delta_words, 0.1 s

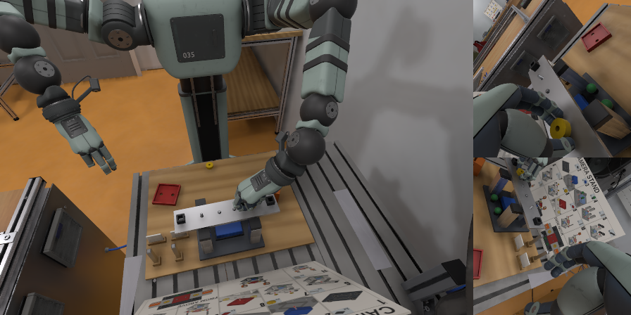R -305 413 353, -1 100 0, 67 1 -74, 44, tips 12 11 105, 20 68 106, 6 68 105, -8 34 55. L 32 498 293, 0 100 1, 95 -1 31, 25, tips 12 -20 105, 20 -58 106, 5 -57 105, -8 -35 48. Base. Camera 635, 0 75 66, 100 0 0

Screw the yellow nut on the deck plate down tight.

R away 1 open 1t500500500i500500500m500500500r500500500 L right 0 ccw 29 open 3t501501500i500498500m500498500r500500502 B500500500
